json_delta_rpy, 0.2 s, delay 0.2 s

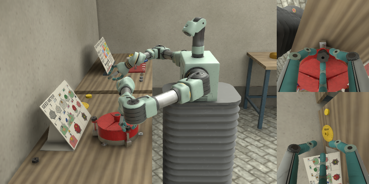R 557 -354 235, 79 -21 -58, -35 61 -71, 38, tips 0 -27 147, 23 14 146, -23 13 146. L 404 156 117, 0 0 -100, 50 87 0, 41, tips 0 29 146, 24 -14 146, -24 -14 146. Base. Camera 255 1487 844, 6 -93 -37, -100 -5 -3

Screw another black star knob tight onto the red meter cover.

{"right": {"grip": 0.26}, "left": {"position": {"x": -0.1, "y": 0.0, "z": 0.7}, "rotation": {"roll": 0.1, "pitch": 0.0, "yaw": 21.4}}}
